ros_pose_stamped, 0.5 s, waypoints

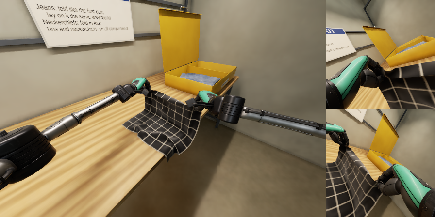R 601 -150 993, 47 13 -87, 88 -9 46, 0, tips 14 46 122, 21 55 126, 4 53 124, -13 48 121, -27 50 109. L 809 89 983, 60 -32 -73, -73 14 -67, 0, tips 15 -45 122, 22 -56 126, 4 -52 124, -13 -48 121, -28 -51 109. Base. Head 0 26. Camera 158 0 1293, 82 0 -57, 0 -100 0
right_pose: {position: {x: 0.6014, y: -0.1501, z: 0.9927}, orientation: {x: 0.704, y: 0.664, z: 0.222, w: 0.117}}
right_gripper: {position: 0.0000}
right_thumb: {thumb_x: 0.0141, thumb_y: 0.0461, thumb_z: 0.1220}
right_index: {index_x: 0.0211, index_y: 0.0553, index_z: 0.1264}
right_middle: {middle_x: 0.0038, middle_y: 0.0531, middle_z: 0.1243}
right_ring: {ring_x: -0.0128, ring_y: 0.0483, ring_z: 0.1215}
right_little: {little_x: -0.0272, little_y: 0.0500, little_z: 0.1095}
left_pose: {position: {x: 0.8088, y: 0.0889, z: 0.9830}, orientation: {x: -0.564, y: 0.739, z: -0.335, w: 0.152}}
left_gripper: {position: 0.0000}
left_thumb: {thumb_x: 0.0150, thumb_y: -0.0446, thumb_z: 0.1221}
left_index: {index_x: 0.0225, index_y: -0.0555, index_z: 0.1259}
left_middle: {middle_x: 0.0041, middle_y: -0.0521, middle_z: 0.1242}
left_ring: {ring_x: -0.0127, ring_y: -0.0484, ring_z: 0.1214}
left_little: {little_x: -0.0277, little_y: -0.0505, little_z: 0.1094}
base: {forward: 0.0000, left: 0.0000, turn_left: 0.000}
head: {pan: 0.000, tilt: 0.453}

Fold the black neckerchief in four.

right_pose: {position: {x: 0.6126, y: -0.1601, z: 0.9589}, orientation: {x: 0.708, y: 0.667, z: 0.208, w: 0.102}}
right_thumb: {thumb_x: 0.0175, thumb_y: 0.0608, thumb_z: 0.1155}
right_index: {index_x: 0.0199, index_y: 0.0408, index_z: 0.1206}
right_middle: {middle_x: 0.0039, middle_y: 0.0495, middle_z: 0.1231}
right_little: {little_x: -0.0271, little_y: 0.0499, little_z: 0.1095}
left_pose: {position: {x: 0.8206, y: 0.0794, z: 0.9500}, orientation: {x: -0.575, y: 0.735, z: -0.332, w: 0.138}}
left_thumb: {thumb_x: 0.0177, thumb_y: -0.0580, thumb_z: 0.1158}
left_index: {index_x: 0.0205, index_y: -0.0426, index_z: 0.1208}
left_middle: {middle_x: 0.0047, middle_y: -0.0491, middle_z: 0.1229}
left_ring: {ring_x: -0.0127, ring_y: -0.0483, ring_z: 0.1214}
left_little: {little_x: -0.0277, little_y: -0.0519, little_z: 0.1094}
base: {forward: -0.0001, left: -0.0002, turn_left: -0.001}
head: {pan: 0.000, tilt: 0.450}
